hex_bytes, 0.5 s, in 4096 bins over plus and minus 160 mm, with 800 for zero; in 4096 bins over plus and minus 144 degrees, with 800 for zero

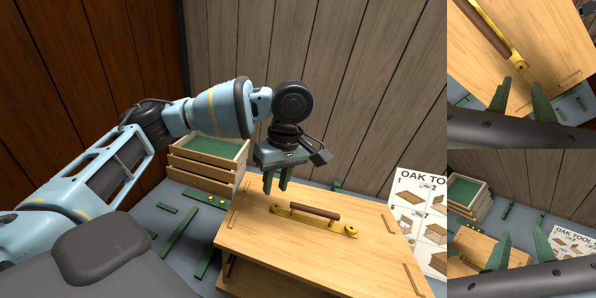R 453 67 338, -13 72 68, 98 0 19, 34. L 125 298 318, 0 100 -1, -96 0 -28, 33. Base. Head 37 31. Camera 599, 0 51 86, 100 0 0

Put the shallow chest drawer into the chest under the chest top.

800800800800800800B032B99268387FF813751B43800800800800800
